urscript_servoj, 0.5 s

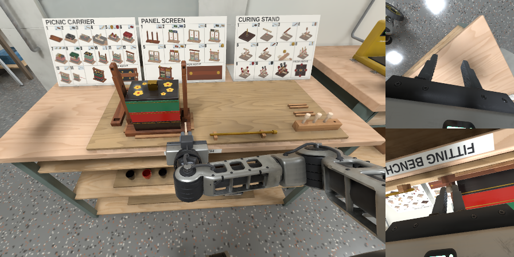R joints 47 23 -89 112 -23 -95 -88, 469 -55 48, 93 -10 -34, 11 99 0, 13. L joints 87 56 -81 54 -95 95 -62, 518 490 133, 0 0 -100, 87 50 0, 52. Torso joints 373. Base. Head -10 46. Camera 119 -14 447, 68 -12 -72, -17 -98 0
servoj([0.8117, 0.4035, -1.5552, 1.9594, -0.4035, -1.6554, -1.5381]) # right
rq_move(225) # right
servoj([1.5220, 0.9786, -1.4130, 0.9434, -1.6621, 1.6531, -1.0862]) # left
rq_move(135) # left
set_torso([0.373])
set_base([0.000, 0.000, 0.0000])
set_head([-0.1751, 0.8033])

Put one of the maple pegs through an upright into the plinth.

servoj([0.8164, 0.3992, -1.5406, 1.9372, -0.3851, -1.6465, -1.5385]) # right
rq_move(255) # right
set_base([0.000, 0.000, -0.0001])
set_head([-0.1763, 0.8035])
